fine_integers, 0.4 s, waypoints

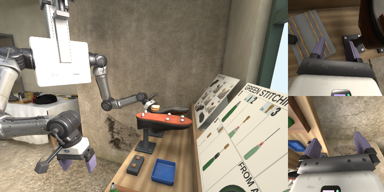R 576 -95 101, 2 14 -99, -79 -61 -10, 94. L 416 498 114, 79 21 -57, 23 -97 -5, 58. Base. Camera 1036 -186 456, -73 64 -23, 66 75 0
57560,-9506,10143,-26993,13175,745,9400,41597,49817,11441,-26471,-2716,-13714,5810,0,0,0

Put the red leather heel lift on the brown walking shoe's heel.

57568,-9451,10162,-26989,13170,736,9400,40680,42975,7460,-23965,-4966,-13767,5810,-14,-13,0
